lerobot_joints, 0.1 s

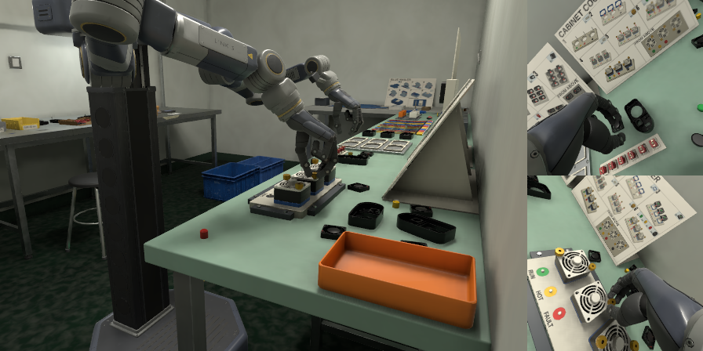R joints 35 103 -105 101 73 -44 47, 511 -56 70, 0 -1 -100, 86 52 -1, 7, tips 15 36 124, 24 59 125, 6 57 125, -10 43 56, -22 42 51. L joints 90 74 -76 106 71 -71 12, 449 405 99, 0 0 -100, -100 0 0, 22, tips 16 -28 125, 24 -65 125, 6 -65 125, -10 -40 66, -22 -40 59. Torso joints 477. Base. Camera 775 -791 267, -45 85 -26, 88 47 0
{"right_j1.pos": 34.6, "right_j2.pos": 102.9, "right_j3.pos": -105.0, "right_j4.pos": 101.0, "right_j5.pos": 72.9, "right_j6.pos": -44.3, "right_j7.pos": 46.8, "right_grip.pos": 8, "right_thumb_x.pos": 15.3, "right_thumb_y.pos": 35.8, "right_thumb_z.pos": 123.7, "right_index_x.pos": 23.7, "right_index_y.pos": 58.8, "right_index_z.pos": 125.0, "right_middle_x.pos": 5.6, "right_middle_y.pos": 57.3, "right_middle_z.pos": 124.9, "right_ring_x.pos": -10.1, "right_ring_y.pos": 43.3, "right_ring_z.pos": 55.6, "right_little_x.pos": -22.0, "right_little_y.pos": 42.0, "right_little_z.pos": 50.8, "left_j1.pos": 90.4, "left_j2.pos": 74.4, "left_j3.pos": -75.7, "left_j4.pos": 106.0, "left_j5.pos": 70.9, "left_j6.pos": -71.2, "left_j7.pos": 12.1, "left_grip.pos": 23, "left_thumb_x.pos": 15.6, "left_thumb_y.pos": -28.1, "left_thumb_z.pos": 124.7, "left_index_x.pos": 23.7, "left_index_y.pos": -65.4, "left_index_z.pos": 125.3, "left_middle_x.pos": 6.3, "left_middle_y.pos": -65.4, "left_middle_z.pos": 124.8, "left_ring_x.pos": -9.8, "left_ring_y.pos": -40.2, "left_ring_z.pos": 66.1, "left_little_x.pos": -21.6, "left_little_y.pos": -39.6, "left_little_z.pos": 59.4, "t1.pos": 476.9, "forward.pos": 0.0, "left.pos": 0.0, "turn_left.pos": 0.0}

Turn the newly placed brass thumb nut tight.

{"right_j1.pos": 28.7, "right_j2.pos": 104.3, "right_j3.pos": -105.7, "right_j4.pos": 102.7, "right_j5.pos": 63.6, "right_j6.pos": -57.2, "right_j7.pos": 75.3, "right_grip.pos": 0, "right_thumb_x.pos": 17.3, "right_thumb_y.pos": 46.9, "right_thumb_z.pos": 119.7, "right_index_x.pos": 22.7, "right_index_y.pos": 53.8, "right_index_z.pos": 123.0, "right_middle_x.pos": 5.8, "right_middle_y.pos": 53.3, "right_middle_z.pos": 122.8, "right_ring_x.pos": -10.2, "right_ring_y.pos": 43.6, "right_ring_z.pos": 55.4, "right_little_x.pos": -21.6, "right_little_y.pos": 41.9, "right_little_z.pos": 50.8, "left_j1.pos": 90.4, "left_j2.pos": 74.4, "left_j3.pos": -75.7, "left_j4.pos": 105.9, "left_j5.pos": 71.0, "left_j6.pos": -71.2, "left_j7.pos": 12.0, "left_grip.pos": 23, "left_thumb_x.pos": 15.5, "left_thumb_y.pos": -28.2, "left_thumb_z.pos": 124.7, "left_index_x.pos": 23.7, "left_index_y.pos": -65.3, "left_index_z.pos": 125.3, "left_middle_x.pos": 6.3, "left_middle_y.pos": -65.6, "left_middle_z.pos": 124.9, "left_ring_x.pos": -9.8, "left_ring_y.pos": -40.1, "left_ring_z.pos": 65.6, "left_little_x.pos": -21.0, "left_little_y.pos": -39.6, "left_little_z.pos": 58.9, "t1.pos": 476.3, "forward.pos": -0.1, "left.pos": 0.1, "turn_left.pos": 0.0}
